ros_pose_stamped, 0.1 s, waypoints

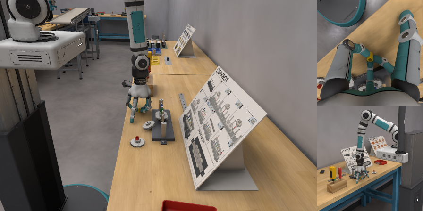R 411 152 868, -2 0 -100, 100 3 -2, 10, tips 0 -14 131, 94 -31 143, 8 11 132, -7 10 132, -95 -31 142. Base. Camera 481 -791 1372, 2 90 -44, 100 -1 3
pose: {position: {x: 0.4108, y: 0.1523, z: 0.8678}, orientation: {x: -0.695, y: -0.719, z: 0.007, w: 0.008}}
gripper: {position: 0.0104}
thumb: {thumb_x: 0.0000, thumb_y: -0.0139, thumb_z: 0.1313}
index: {index_x: 0.0941, index_y: -0.0315, index_z: 0.1428}
middle: {middle_x: 0.0077, middle_y: 0.0107, middle_z: 0.1318}
ring: {ring_x: -0.0072, ring_y: 0.0101, ring_z: 0.1318}
little: {little_x: -0.0955, little_y: -0.0309, little_z: 0.1422}
base: {forward: 0.0000, left: 0.0000, turn_left: 0.000}

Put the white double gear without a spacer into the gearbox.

pose: {position: {x: 0.4101, y: 0.1506, z: 0.8630}, orientation: {x: -0.692, y: -0.722, z: 0.000, w: 0.003}}
gripper: {position: 0.0072}
thumb: {thumb_x: 0.0000, thumb_y: -0.0129, thumb_z: 0.1313}
index: {index_x: 0.0940, index_y: -0.0310, index_z: 0.1427}
middle: {middle_x: 0.0076, middle_y: 0.0098, middle_z: 0.1318}
ring: {ring_x: -0.0063, ring_y: 0.0091, ring_z: 0.1317}
little: {little_x: -0.0939, little_y: -0.0305, little_z: 0.1431}
base: {forward: 0.0003, left: -0.0006, turn_left: 0.000}
